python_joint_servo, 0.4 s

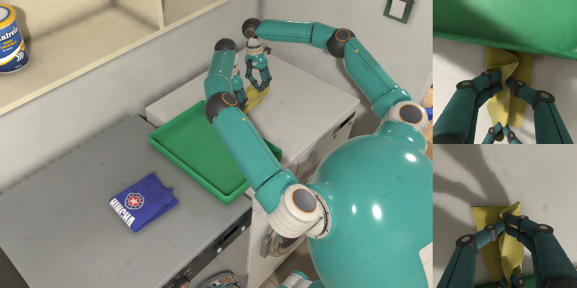R joints 133 48 -100 56 117 -96 -157, 622 -182 37, -17 -5 -98, -97 -18 18, 1, tips 0 -9 143, 12 10 145, -12 9 145. L joints 137 27 -99 49 -55 87 58, 595 -36 39, -13 -9 -99, 98 17 -14, 2, tips 0 10 143, 12 -10 145, -12 -9 145. Torso joints 336. Base. Camera -213 726 1003, 53 -44 -72, -65 -76 -1
right.servo_j([2.321, 0.842, -1.750, 0.981, 2.042, -1.670, -2.744])
right.gripper.move(0.001)
right.move_thumb(0.000, -0.009, 0.143)
right.move_index(0.012, 0.010, 0.145)
right.move_middle(-0.012, 0.009, 0.145)
left.servo_j([2.391, 0.472, -1.719, 0.861, -0.954, 1.523, 1.011])
left.gripper.move(0.002)
left.move_thumb(0.000, 0.010, 0.143)
left.move_index(0.012, -0.010, 0.145)
left.move_middle(-0.012, -0.009, 0.145)
torso.move(0.336)
base.move(0.000, 0.000, 0.000)

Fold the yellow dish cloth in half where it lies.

right.servo_j([2.326, 0.849, -1.748, 0.996, 2.041, -1.670, -2.736])
right.gripper.move(0.000)
right.move_thumb(0.000, 0.003, 0.138)
right.move_index(0.012, 0.000, 0.141)
right.move_middle(-0.012, -0.001, 0.141)
left.servo_j([2.394, 0.481, -1.719, 0.882, -0.955, 1.518, 1.021])
left.gripper.move(0.000)
left.move_thumb(0.000, -0.003, 0.137)
left.move_index(0.012, 0.000, 0.142)
left.move_middle(-0.012, 0.000, 0.142)
